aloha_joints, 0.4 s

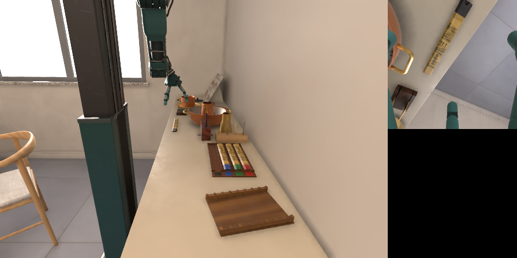R joints -93 36 65 -41 -102 -94, 123 489 180, 0 -1 -100, -100 3 0, 148, tips 0 -84 152, 73 42 153, -73 42 153. Torso joints 813. Base. Camera 161 -778 460, 7 93 -35, 100 -7 1
[-1.627, 0.633, 1.137, -0.715, -1.785, -1.636, 1.00, 0.000, -0.084, 0.152, 0.073, 0.042, 0.153, -0.073, 0.042, 0.153, 0.813, 0.000, 0.000, 0.000]

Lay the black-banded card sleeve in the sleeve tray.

[-1.628, 0.634, 1.137, -0.715, -1.786, -1.637, 1.00, 0.000, -0.084, 0.153, 0.072, 0.042, 0.153, -0.073, 0.042, 0.153, 0.767, 0.000, 0.000, -0.001]
